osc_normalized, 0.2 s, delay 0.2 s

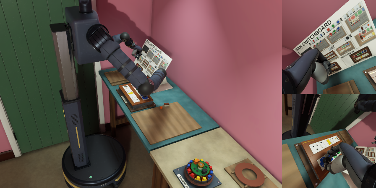R 381 -134 884, 0 0 -100, -51 86 0, 19, tips 15 30 124, 24 64 125, 6 64 125, -10 42 56, -22 42 51. L 465 198 988, 0 0 -100, -99 -11 0, 0, tips 21 -44 80, 18 -46 124, 6 -44 75, -10 -40 66, -22 -39 60. Base. Camera -242 -1384 1853, 35 74 -57, 91 -41 3

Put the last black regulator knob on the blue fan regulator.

[-0.003, -0.001, -0.016, 0.000, 0.000, 0.000, 0.90, 0.000, 0.000, 0.000, 0.000, 0.000, 0.000, 0.000, 0.000, 0.000, 0.000, 0.000, 0.000, 0.000, 0.000, 0.000, 0.000, 0.000, 0.000, 0.000, 0.000, 0.000, 1.00, 0.000, 0.000, 0.000, 0.000, 0.000, 0.000, 0.000, 0.000, 0.000, 0.000, 0.000, 0.000, 0.000, 0.000, 0.000, 0.000, 0.000, 0.000]
